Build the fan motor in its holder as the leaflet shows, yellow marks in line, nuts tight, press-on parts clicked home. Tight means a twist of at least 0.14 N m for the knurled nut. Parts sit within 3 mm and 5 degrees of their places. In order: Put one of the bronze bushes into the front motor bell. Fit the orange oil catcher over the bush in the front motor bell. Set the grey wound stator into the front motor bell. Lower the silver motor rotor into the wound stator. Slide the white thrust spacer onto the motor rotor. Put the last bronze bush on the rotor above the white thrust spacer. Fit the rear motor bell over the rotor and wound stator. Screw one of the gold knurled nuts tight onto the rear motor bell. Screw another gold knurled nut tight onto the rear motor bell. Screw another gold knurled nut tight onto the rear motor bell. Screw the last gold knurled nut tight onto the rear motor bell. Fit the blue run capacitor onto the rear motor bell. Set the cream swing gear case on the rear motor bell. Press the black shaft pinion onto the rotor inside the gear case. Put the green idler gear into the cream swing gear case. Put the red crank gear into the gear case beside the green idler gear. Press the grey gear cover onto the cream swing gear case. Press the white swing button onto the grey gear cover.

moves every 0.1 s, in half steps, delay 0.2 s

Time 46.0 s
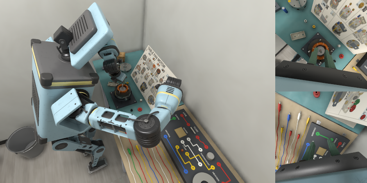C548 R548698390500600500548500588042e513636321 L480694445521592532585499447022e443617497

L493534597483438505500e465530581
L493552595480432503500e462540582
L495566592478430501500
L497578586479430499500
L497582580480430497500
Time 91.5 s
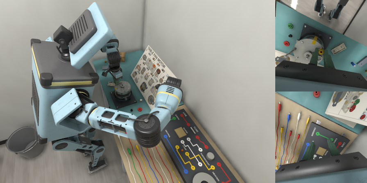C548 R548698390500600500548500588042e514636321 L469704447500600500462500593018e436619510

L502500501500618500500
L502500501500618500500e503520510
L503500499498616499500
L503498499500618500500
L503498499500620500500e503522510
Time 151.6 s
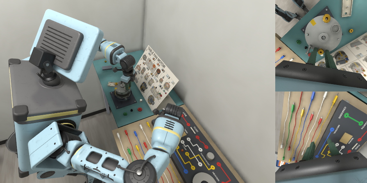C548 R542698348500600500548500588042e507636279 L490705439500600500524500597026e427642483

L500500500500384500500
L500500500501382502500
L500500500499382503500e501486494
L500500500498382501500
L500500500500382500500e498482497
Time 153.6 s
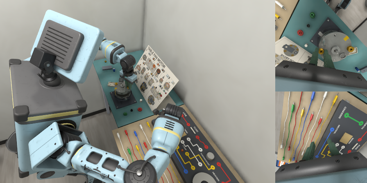C548 R542698348500600500548500588042e507636279 L490705439500600500439500580017e427640482

L500502500502612499500e499510503
L498502501500612500500
L498502501500614500500
L498502501500614500500e499510503
L498500501500612500500
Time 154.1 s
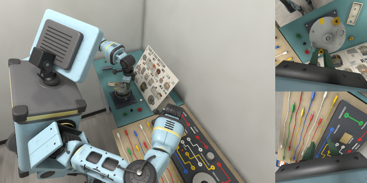C548 R542698348500600500548500588042e507636279 L490705439500600500541500591017e427643483

L498500501502614499500e498508504
L499500503501614497500
L499500503502614499500e500502500
L499500503502612499500
L501500502502602499500
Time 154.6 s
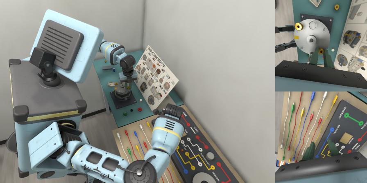C548 R542698348500600500548500588042e507636279 L490705439500600500600500508017e427645483

L501500502500584500500
L501500502499570498500e500498500
L500500500499566498500
L500500500502564499500
L500500500502564499500
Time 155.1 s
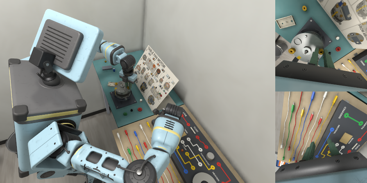C548 R542698348500600500548500588042e507636279 L490705439500600499576500435017e427646483

L500500500500550500500
L497500499500526500500
hold
hold
L500502500
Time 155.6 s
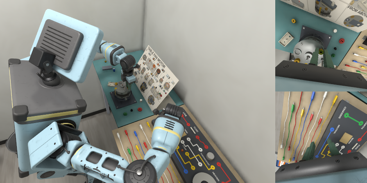C548 R542698348500600500548500588042e507636279 L490705439500600500550500413017e427647483

L500504500500502500510
L500504500500502500509
hold
hold
L500494500
L500470500
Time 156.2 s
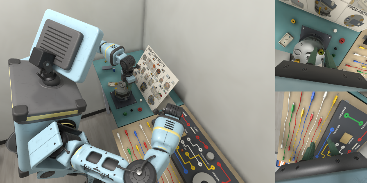C548 R542698348500600500548500588042e507636279 L490705439500600500549500413026e427648483

L498444501500498500500e496464498
L496434505500490500500
L493436514500478500500
L484448537498460501500
L473464564498444501506
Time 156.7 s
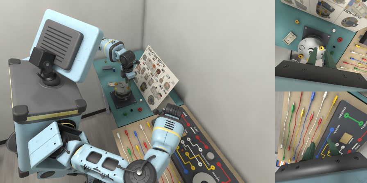C548 R542698348500600500548500588042e507636279 L490693440500600500554500416026e426640484

L459478587500430500500e438486544
L452486601500420500500e424486548
L450500605500416500500
L450514605499414503500
L450524602499416503500
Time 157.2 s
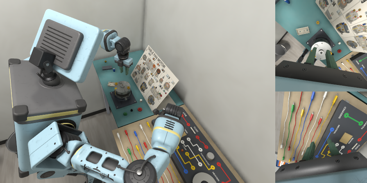C548 R542698348500600500548500588042e507637279 L480686461501600500593499463032e408638495

L451534600500416500500e429516530
L450542595500416500500e428518526
L451548592500416500500e437520520
L451554592501416502500
L451554592501416502500
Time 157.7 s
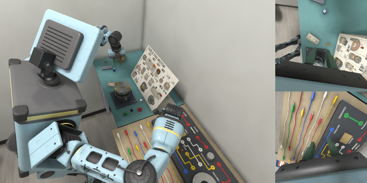C548 R542698348500600500548500588042e507636279 L466695488500600499590500543032e388643503

L452552591500416500500
L450554591500414500500
L450554591500414500500e457518504
L450552591500416500500e463516503
L448548592500416500500e469514501
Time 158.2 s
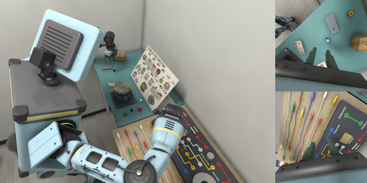C548 R542698348500600500548500588042e507636279 L451710514500600500531500595032e374650506

L446550593500416500500
L448548592500418500500
L449550586500420500500
L460538570500434500500
L470530553500452500500
